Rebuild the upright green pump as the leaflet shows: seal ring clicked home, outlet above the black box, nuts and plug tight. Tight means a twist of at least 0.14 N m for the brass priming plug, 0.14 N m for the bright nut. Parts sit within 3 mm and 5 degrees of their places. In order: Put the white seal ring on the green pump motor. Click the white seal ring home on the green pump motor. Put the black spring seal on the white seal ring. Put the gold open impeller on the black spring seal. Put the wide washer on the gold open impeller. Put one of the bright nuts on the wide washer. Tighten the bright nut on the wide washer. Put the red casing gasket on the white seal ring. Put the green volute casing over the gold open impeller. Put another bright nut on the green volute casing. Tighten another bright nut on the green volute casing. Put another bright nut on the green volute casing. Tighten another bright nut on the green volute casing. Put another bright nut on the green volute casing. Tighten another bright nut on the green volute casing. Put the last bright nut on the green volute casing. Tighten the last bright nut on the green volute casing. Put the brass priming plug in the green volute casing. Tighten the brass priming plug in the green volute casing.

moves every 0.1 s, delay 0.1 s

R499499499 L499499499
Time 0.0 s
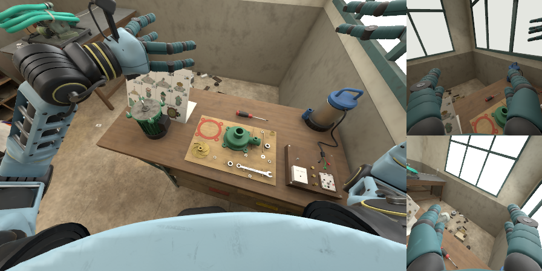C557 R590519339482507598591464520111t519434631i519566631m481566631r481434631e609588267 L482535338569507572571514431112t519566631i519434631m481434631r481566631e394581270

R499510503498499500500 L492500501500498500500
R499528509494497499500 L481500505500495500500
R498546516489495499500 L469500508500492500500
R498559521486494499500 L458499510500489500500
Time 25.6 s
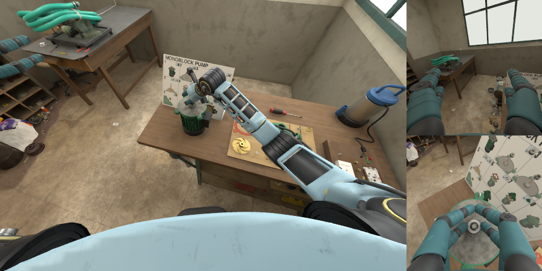C557 R487610374460575552579500561000t519495630i519508630m481519631r481480631e562591295 L388535331489507599599514510112t519566631i519434631m481434631r481566631e388590229

R501509499e497505496
R501507499t500501500i500497499
R501504499t500496500i500502500m500498499r500502499
Rt500486501i500512501m500503500r500497500
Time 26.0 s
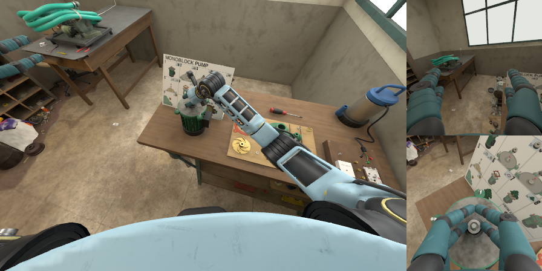C557 R487613375459575552579500561000t519495630i519508630m481519631r481480631e562592294 L388535331489507599599514510112t519566631i519434631m481434631r481566631e388590229

Rt500481501i500518501m500507500r500494500
Rt500484500m500507500r500494500
Rt500491500
hold
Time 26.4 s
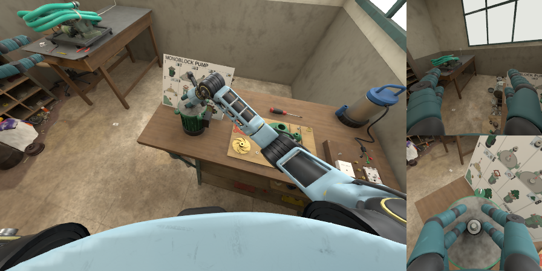C557 R487613375459575552579500561031t519476631i519524631m481525631r481475631e562593293 L388535331489507599599514510112t519566631i519434631m481434631r481566631e388590229

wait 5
R502499499
hold
hold
R502496499
R501493498
R501490498
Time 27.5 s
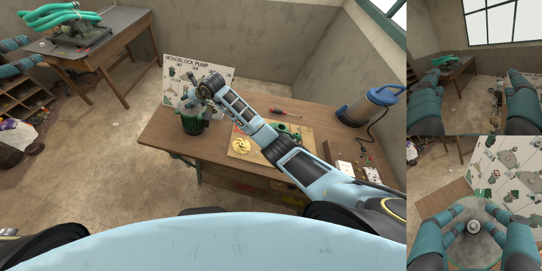C557 R487613375459575552579500561035t519474631i519526631m481526631r481474631e562592293 L388535331489507599599514510112t519566631i519434631m481434631r481566631e388590229

R501490498
hold
R501495499
hold
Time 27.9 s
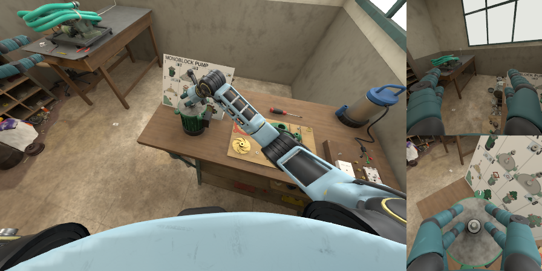C557 R487611374459575552579500561035t519474631i519526631m481526631r481474631e562592294 L388535331489507599599514510112t519566631i519434631m481434631r481566631e388590229

Rt500506500i500493500m500494500r500505500
Rt500505500i500496500m500496500r500504500
Rt500511497i500484495m500484496r500516496
Rt500505500i500495500m500496500r500504500
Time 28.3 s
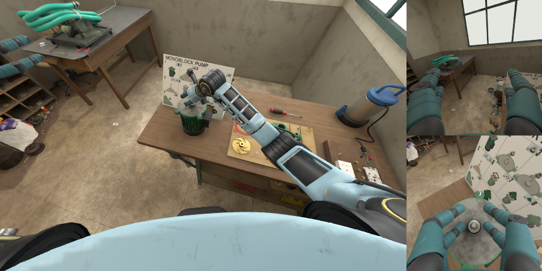C557 R487610374459575552579500561028t519478631i519522631m481523631r481477631e562592294 L388535331489507599599514510112t519566631i519434631m481434631r481566631e388590229

Rt500504501i500496501m500497501r500503501
Rt500502501i500499502m500499502r500501502
Rr500503501
Rt500513494i500480491m500481492r500519492
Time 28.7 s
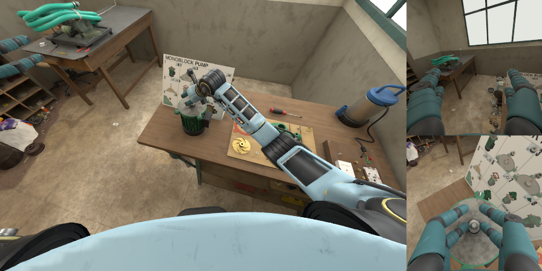C557 R487610374459575552579500561014t519484631i519515631m481517631r481483631e562592294 L388535331489507599599514510112t519566631i519434631m481434631r481566631e388590229

R501500499t500501499i500498499m500498499r500502499
R501503499t500498501i500503501m500502501r500499501
R502506499r500497502
R502507499m500502502
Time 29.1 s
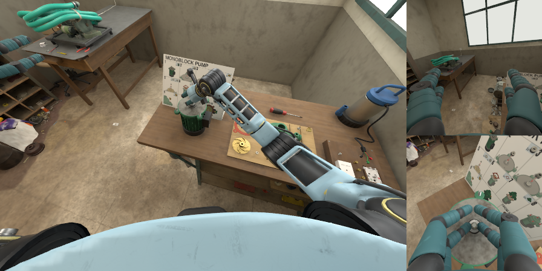C557 R487610374459575552579500561005t519488629i519509629m481513630r481487630e562592294 L388535331489507599599514510112t519566631i519434631m481434631r481566631e388590229

R501505499i500501500m500500501
R501504499t500503499i500494498m500493498r500507498
R501504499t500505498i500491497m500491496r500510496
R501505499t500505498i500491497m500490496r500510496
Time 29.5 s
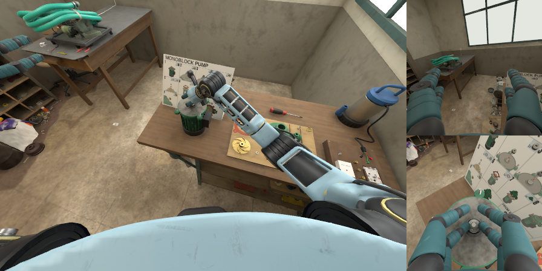C557 R487612374459575552579500561010t519486631i519513630m481514632r481485631e562592294 L388535331489507599599514510112t519566631i519434631m481434631r481566631e388590229

R501506499t500504499i500493498m500490496r500511496
R502507499t500503499i500495498m500489496r500511496
R502508499t500504499i500495498m500488495r500512495
R502509500t500501500i500499500m500491497r500509497
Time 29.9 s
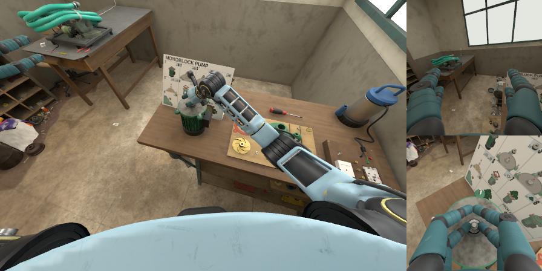C557 R487612375459575553579500561000t519491629i519505628m481513631r481487630e562592294 L388535331489507599599514510112t519566631i519434631m481434631r481566631e388590229

R501510500t500498501i500503501m500496499r500504499
R501511500
R501512500t500504498i500494497m500487495r500513495
R501512500t500509496i500487494m500481492r500518492
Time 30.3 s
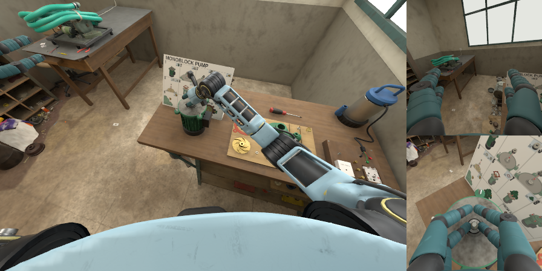C557 R487612375459574553579500562000t519491629i519506629m481513630r481488630e562592295 L388535332489507599599514510112t519566631i519434631m481434631r481566631e388590230

Rt500509496i500486493m500480491r500520491
Rt500506498i500491496m500483493r500516494
Rt500499500i500502500m500493498r500507498
Rt500497501i500505501m500496499r500504499
Rt500497501i500504501r500504500
Rt500504498i500494497m500486495r500513496
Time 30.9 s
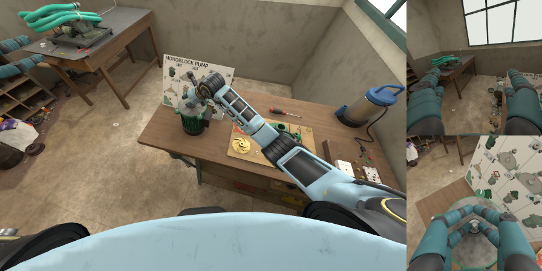C557 R487612375459574553579500562000t519490629i519507628m481513630r481488630e562592295 L388535332489507599599514510112t519566631i519434631m481434631r481566631e388590230

Rt500514493i500479488m500473486r500526487
Rt500514492i500479487m500472485r500527485
Rt500509495i500486491m500476488r500523488
R502511500t500505498i500491495m500480492r500518492
R502507500t500502499i500497498m500485494r500513495
R502503500t500496502i500506502m500494499r500504499
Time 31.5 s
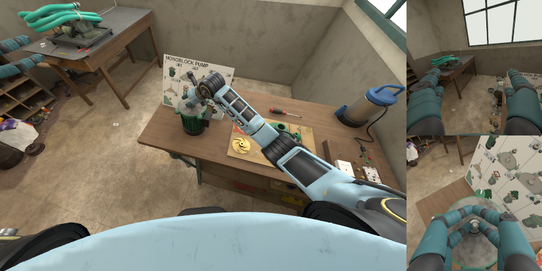C557 R487612375459574553579500562000t519492628i519503627m481513630r481489630e562592295 L388535332489507599599514510112t519566631i519434631m481434631r481566631e388590230

R502498500t500491503i500513504m500501501r500498501
R502495500t500486502i500518503m500507501r500491501
R502494500t500483502i500520503m500515501r500483501
Rt500489500i500514501m500517500r500483500
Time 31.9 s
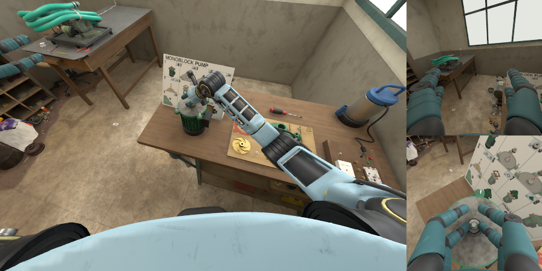C557 R487612374460575552579500561025t519478631i519520631m481519631r481481631e562592294 L388535331489507599599514510112t519566631i519434631m481434631r481566631e388590229

Rm500509500r500490500
Ri500503500m500502500r500498500
Rm500498500r500502500
R501500499
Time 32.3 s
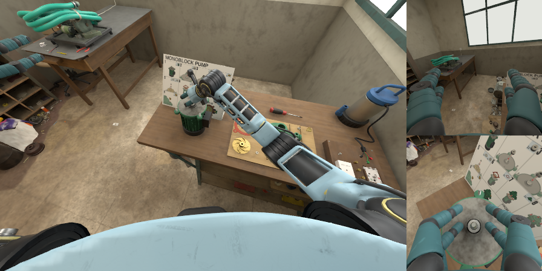C557 R487611374459575552579500561038t519473631i519527631m481527631r481473631e562591294 L388535331489507599599514510112t519566631i519434631m481434631r481566631e388590229

R501502499t500501500i500499500
R501505499r500501500
R501507499
R501507499
R501505499
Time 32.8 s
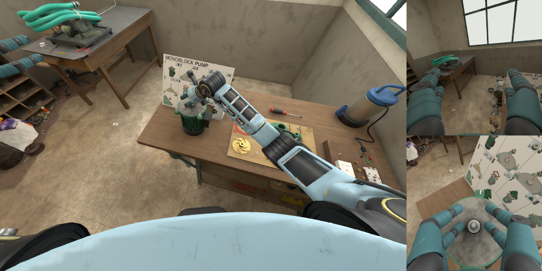C557 R487612374459575552579500561036t519474631i519527631m481526631r481473631e562592294 L388535331489507599599514510112t519566631i519434631m481434631r481566631e388590229

hold
hold
Rt500504500i500495500m500495500r500505500
hold
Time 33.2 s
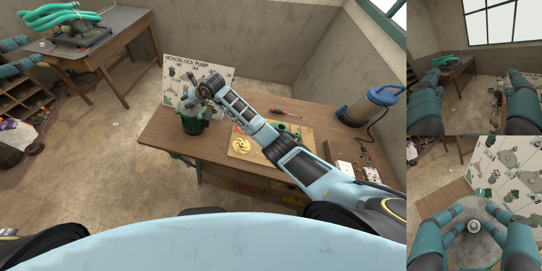C557 R487613374459575552579500561036t519474631i519526631m481526631r481474631e562592294 L388535331489507599599514510112t519566631i519434631m481434631r481566631e388590229

Rt500504500i500495500m500495500r500505500
Rt500504500i500495500m500495500r500505500
Rt500504500i500495500m500495500r500505500
Rt500504500
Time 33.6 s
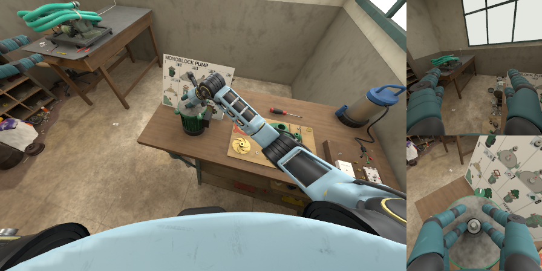C557 R487613374459575552579500561024t519479631i519520631m481520631r481479631e562592294 L388535331489507599599514510112t519566631i519434631m481434631r481566631e388590229

Rt500502499i500495498m500495498r500505498
Rt500506497i500488495m500487495r500513495
Rt500511495i500481492m500479491r500521491
R501498499t500511496i500482492m500477490r500523490
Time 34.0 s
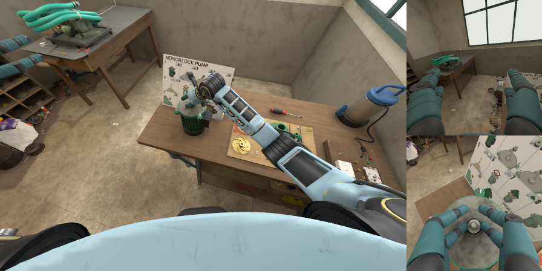C557 R487613374459575552579500561005t519487628i519508627m481519631r481480631e562592294 L388535331489507599599514510112t519566631i519434631m481434631r481566631e388590229

R501496499i500489495r500524490
R501494499t500501500i500498499m500481492r500520492
R501493499t500492504i500514506m500498500r500503500
R502492498i500514506
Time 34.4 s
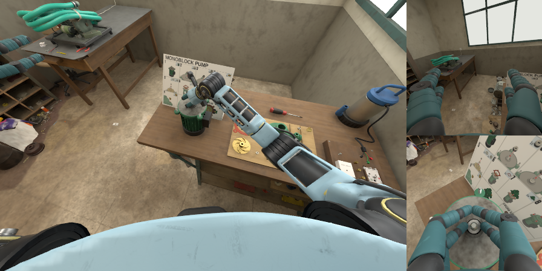C557 R487612374459575552579500561000t519489628i519505626m481515630r481484630e562592294 L388535331489507599599514510112t519566631i519434631m481434631r481566631e389590228

R502494498t500494503r500500501
R502496499r500499501
hold
Rr500499500
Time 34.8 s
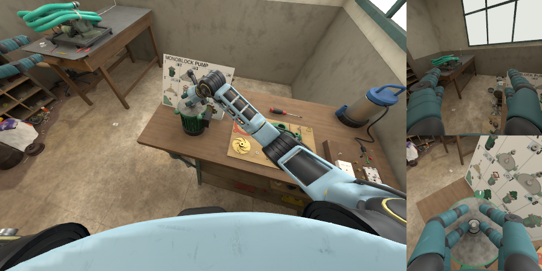C557 R487611374459575552579500561016t519483631i519516631m481516631r481484631e562591294 L388535331489507599599514510112t519566631i519434631m481434631r481566631e388590229

hold
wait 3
R507484496t500490500i500511500m500511500r500490500e501499501
R515469492
R531464484
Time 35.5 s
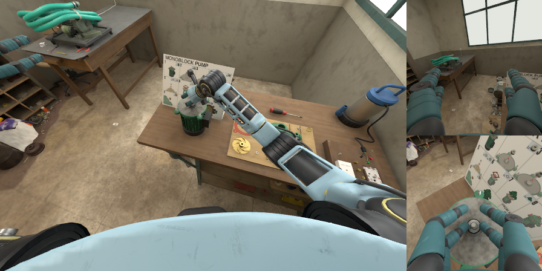C557 R488609374459575552579500561026t519478631i519521631m481521631r481479631e563591294 L388535331489507599599514510112t519566631i519434631m481434631r481566631e388590229

R546469476500499500500i500504500
R558479470e547509482
R564488467500498500500e552511474
R566495466
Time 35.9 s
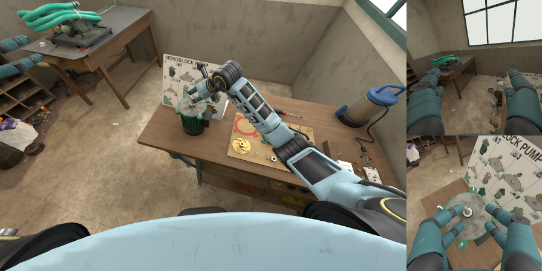C557 R502599367459574553579500562037t519473631i519527631m481527631r481473631e577593290 L388535331489507599599514510112t519566631i519434631m481434631r481566631e388590229

R566500465500498500500
R566504465
R566508465500499500500e557500452
R566512465500499500500e555496446
